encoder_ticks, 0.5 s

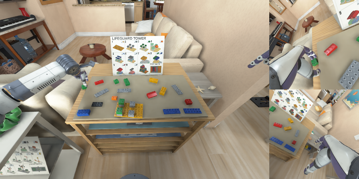R joints 47 73 10 119 84 -115 27, 392 -420 328, 0 0 -100, 100 0 0, 72, tips 15 -12 123, 15 105 124, 6 44 74, -10 40 66, -21 39 60. L joints 71 53 -70 93 49 -76 59, 646 330 77, -1 -1 -100, -94 -34 1, 43, tips 15 -18 124, 23 -75 126, 7 -76 125, -10 -40 66, -21 -40 59. Torso joints 607. Base. Head 0 45. Camera 131 0 521, 71 0 -71, 0 -100 0
2581,2877,2157,3398,3002,738,2359,72,15,-12,123,15,105,124,6,44,74,-10,40,66,-21,39,60,2860,2656,1256,3108,2600,1184,2723,43,15,-18,124,23,-75,126,7,-76,125,-10,-40,66,-21,-40,59,607,0,0,2048,2049,2559

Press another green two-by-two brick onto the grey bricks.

2581,2877,2157,3398,3002,738,2359,72,15,-12,123,16,106,124,6,43,75,-10,40,66,-21,39,60,2854,2648,1257,3012,2591,1225,2699,43,15,-17,124,23,-75,126,7,-76,125,-10,-40,66,-21,-40,59,607,0,0,2048,2048,2559
